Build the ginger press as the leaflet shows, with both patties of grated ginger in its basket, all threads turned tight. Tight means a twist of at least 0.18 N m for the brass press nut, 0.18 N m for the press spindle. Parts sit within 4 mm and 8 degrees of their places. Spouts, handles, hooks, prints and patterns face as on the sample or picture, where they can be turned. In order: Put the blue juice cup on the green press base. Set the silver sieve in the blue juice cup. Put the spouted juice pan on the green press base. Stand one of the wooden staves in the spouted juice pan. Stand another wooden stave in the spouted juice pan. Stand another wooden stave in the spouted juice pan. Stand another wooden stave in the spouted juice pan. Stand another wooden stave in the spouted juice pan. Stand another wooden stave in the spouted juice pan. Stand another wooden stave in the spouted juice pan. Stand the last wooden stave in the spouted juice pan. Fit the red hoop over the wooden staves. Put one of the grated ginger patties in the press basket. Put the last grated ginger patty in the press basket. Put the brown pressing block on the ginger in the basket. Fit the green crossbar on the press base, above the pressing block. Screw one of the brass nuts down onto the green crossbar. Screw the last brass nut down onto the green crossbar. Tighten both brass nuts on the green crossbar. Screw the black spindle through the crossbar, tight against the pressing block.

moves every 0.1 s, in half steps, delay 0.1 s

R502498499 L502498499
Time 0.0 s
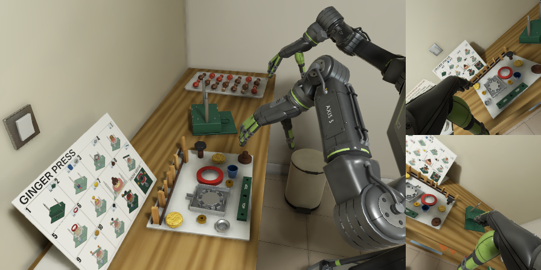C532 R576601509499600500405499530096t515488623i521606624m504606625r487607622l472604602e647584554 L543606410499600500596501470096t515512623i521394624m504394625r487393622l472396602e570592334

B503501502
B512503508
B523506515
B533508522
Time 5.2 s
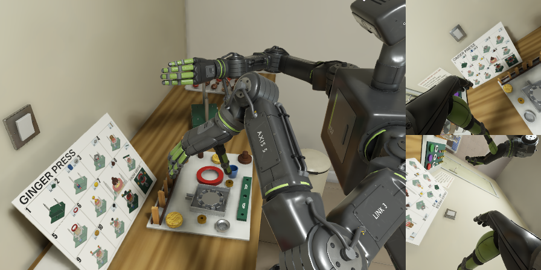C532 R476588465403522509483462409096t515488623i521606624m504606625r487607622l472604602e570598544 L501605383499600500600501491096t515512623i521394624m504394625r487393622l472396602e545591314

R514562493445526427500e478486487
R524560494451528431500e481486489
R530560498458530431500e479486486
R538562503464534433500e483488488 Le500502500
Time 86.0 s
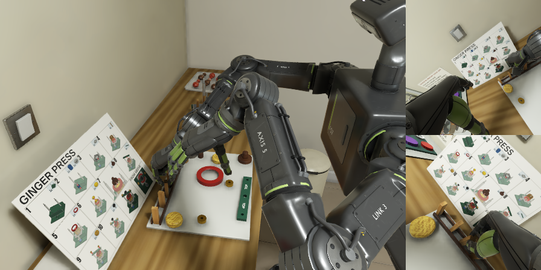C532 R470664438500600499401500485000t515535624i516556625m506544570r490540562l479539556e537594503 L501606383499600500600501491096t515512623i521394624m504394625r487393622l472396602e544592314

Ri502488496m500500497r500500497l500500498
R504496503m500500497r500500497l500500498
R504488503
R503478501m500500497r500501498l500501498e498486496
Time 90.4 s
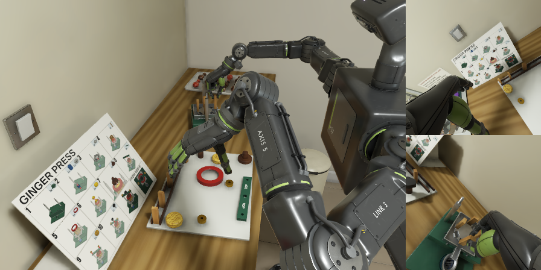C532 R512646563500600499400500493000t515536624i516557625m507545563r490543556l478542551e611593557 L501606383499600500600501491096t515512623i521394624m504394625r487393622l472396602e544592314

R489504501503514505500
R493506499
R498506496
R504510498
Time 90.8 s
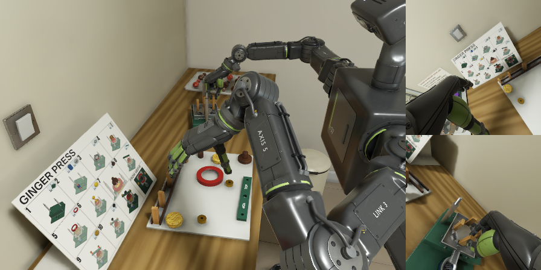C532 R510647564498600500400498499000t515536624i516557625m507545563r490543556l478542551e611593557 L501606383499600500600501491096t515512623i521394624m504394625r487393622l472396602e544592314

R504510498
R502510499
R501510497
hold
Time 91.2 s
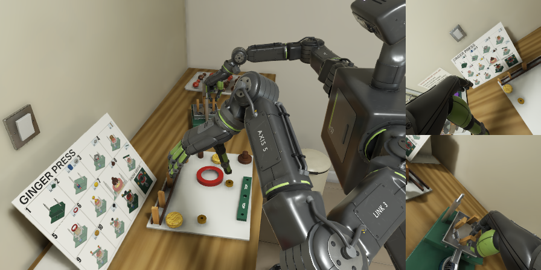C532 R510650564498600500400498499000t515536624i516557625m507545563r490543556l478542551e610594557 L501606383499600500600501491096t515512623i521394624m504394625r487393622l472396602e544592314

hold
hold
Rt501506498i501494498
Rt499500500i500499500
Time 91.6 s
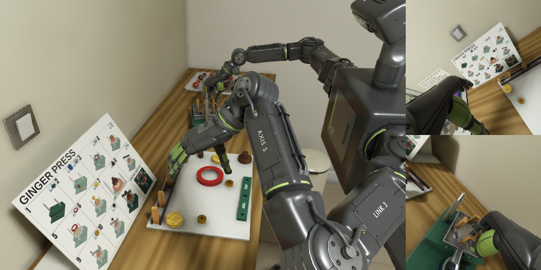C532 R510651564498600500400498499000t515536624i516557625m507545563r490543556l478542551e610594557 L501606383499600500600501491096t515512623i521394624m504394625r487393622l472396602e544592314

Rt500498500i500502500
Rt500496500i499504500
Rt500495500i499506500m500500502r500499502l500499501
Rt500495500i499506500m500501504r500496504l501498505
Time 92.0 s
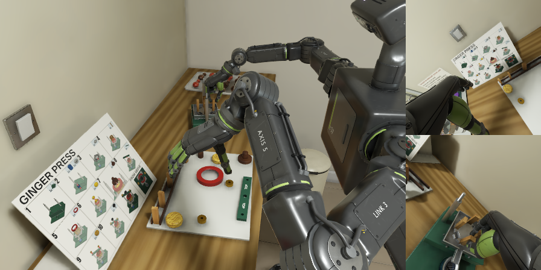C532 R510650564498600500400498499006t515532624i515561625m507545563r490543556l478542551e610594557 L501606383499600500600501491096t515512623i521394624m504394625r487393622l472396602e544592314

Rt501497500i500504500m500499505r500499505l500499504
R502494499t501498500i500502500m500498507r500499503l501498504
R502486499m500499506r500501505l500499504
R501478497500502500500m500501504l501499504
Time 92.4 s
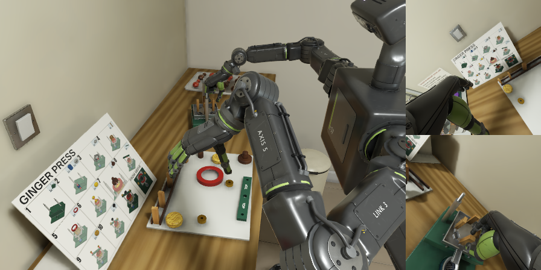C532 R510649564498600500400498499011t515529624i515565625m507543570r490541561l478539556e610594557 L501606383499600500600501491096t515512623i521394624m504394625r487393622l472396602e544592314

R497466495m500500502
R487456491m500500502r500500502
R463452481504502498500l500500501
R443456466505506497500r500499501
